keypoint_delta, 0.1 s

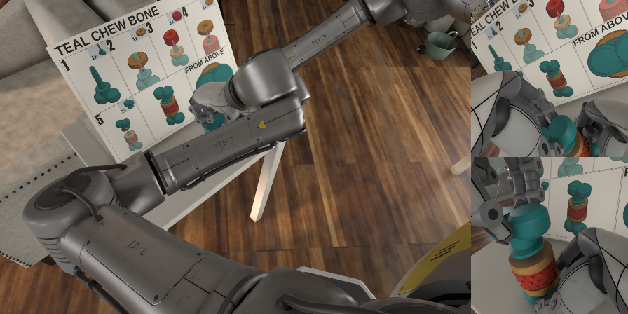R -12 672 455, -37 67 -65, -87 0 50, 14, tips 15 29 134, 16 70 136, 7 47 80, -11 44 71. L -16 561 453, 0 100 0, 87 0 -49, 26, tips 15 -28 134, 26 -70 135, 6 -70 135, -11 -47 60. Base. Camera 691, 5 84 54, 100 -6 0

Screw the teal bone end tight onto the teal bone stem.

R500500500488500506511500493t502517495i503484494m500500496r500500497 L500501501481500500518500500t500481495i499510497m500508497r500500500 B500500500
